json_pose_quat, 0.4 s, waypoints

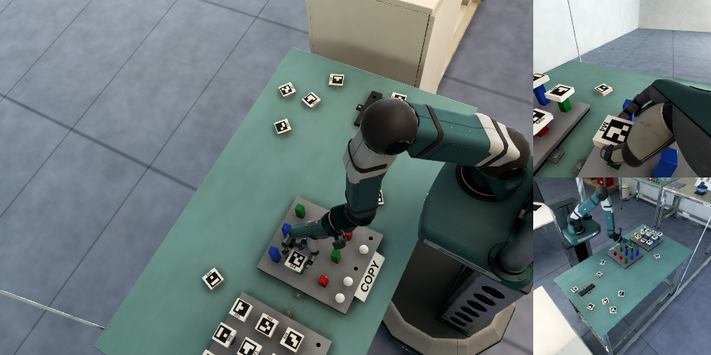R 378 366 106, -4 64 -77, 100 8 2, 28, tips 15 17 124, 15 74 125, 7 44 64. Base. Camera 86 622 1322, 36 -31 -88, -82 -55 -15
{"arm": {"position": [0.378, 0.366, 0.106], "rotation": [0.246, -0.634, -0.694, -0.239], "gripper": 0.028, "thumb": [0.015, 0.017, 0.124], "index": [0.015, 0.074, 0.125], "middle": [0.007, 0.044, 0.064]}, "base": [0.000, 0.000, 0.000]}

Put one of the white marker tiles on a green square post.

{"arm": {"position": [0.375, 0.368, 0.097], "rotation": [0.252, -0.633, -0.692, -0.240], "gripper": 0.013, "thumb": [0.016, 0.026, 0.123], "index": [0.016, 0.065, 0.124], "middle": [0.007, 0.045, 0.064]}}
